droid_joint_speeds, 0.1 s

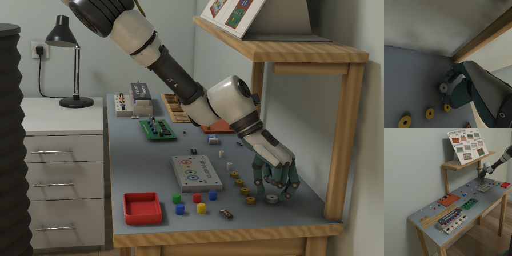R joints -38 63 53 38 -30 94, 62 -817 27, 0 0 -100, -9 -100 0, 32, tips 14 23 124, 24 70 126, 7 70 125, -10 40 66, -22 39 59. Torso joints 448. Base. Camera -916 -978 474, 90 32 -31, 35 -94 4

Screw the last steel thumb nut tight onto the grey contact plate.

[0.34, -0.16, -0.24, -0.07, -0.02, -0.29, 0.67, 0.000, 0.000, 0.000, 0.000, 0.000, 0.000, 0.000, 0.000, 0.000, 0.000, 0.000, 0.000, 0.000, 0.000, 0.000, 0.000, 0.000, 0.000, 0.00]
